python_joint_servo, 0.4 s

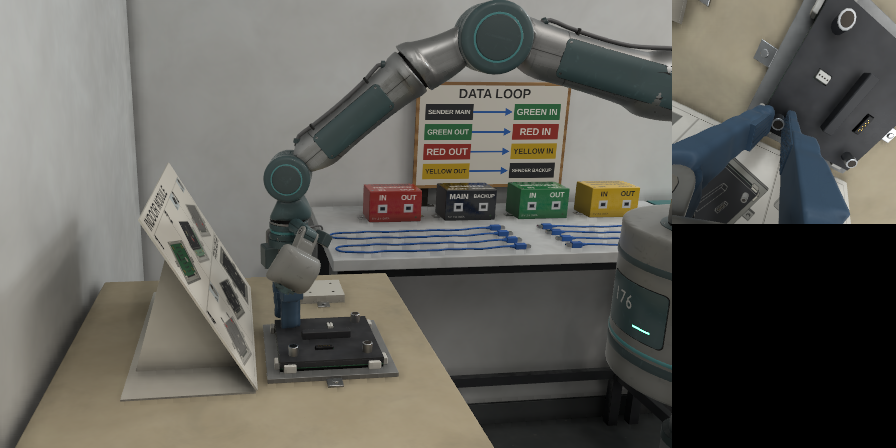R joints 10 67 64 0 49 -24, 720 -125 37, 0 1 -100, -23 97 1, 14. Torso joints 258. Base. Camera 822 932 498, -16 -95 -27, -99 16 2
arm.servo_j([0.180, 1.173, 1.114, 0.007, 0.854, -0.412])
arm.gripper.move(0.014)
torso.move(0.258)
base.move(0.000, 0.000, 0.000)

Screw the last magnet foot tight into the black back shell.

arm.servo_j([0.178, 1.178, 1.111, 0.003, 0.849, -0.239])
arm.gripper.move(0.005)
